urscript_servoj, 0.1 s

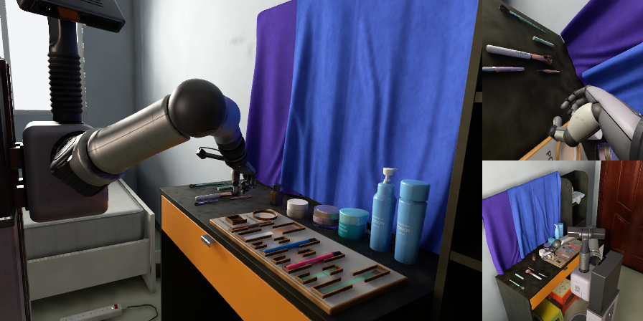R joints 136 53 47 123 -94 -44 41, 469 -94 801, -1 -2 -100, 88 47 -2, 8, tips 14 24 91, 15 54 91, 6 37 62, -8 34 55. Torso joints 557. Base. Camera 6 -849 1061, 51 84 -18, 86 -51 3
servoj([2.3741, 0.9219, 0.8271, 2.1412, -1.6388, -0.7752, 0.7243])
rq_move(228)
set_thumb([0.014, 0.024, 0.091])
set_index([0.015, 0.054, 0.091])
set_middle([0.006, 0.037, 0.062])
set_ring([-0.008, 0.034, 0.055])
set_torso([0.557])
set_base([0.000, 0.000, 0.0000])

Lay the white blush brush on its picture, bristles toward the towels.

servoj([2.1184, 0.7340, 1.0587, 1.9101, -1.2477, -0.6932, 0.0235])
set_thumb([0.014, 0.024, 0.090])
set_index([0.014, 0.054, 0.091])
set_ring([-0.008, 0.034, 0.054])
set_base([0.000, 0.000, 0.0001])
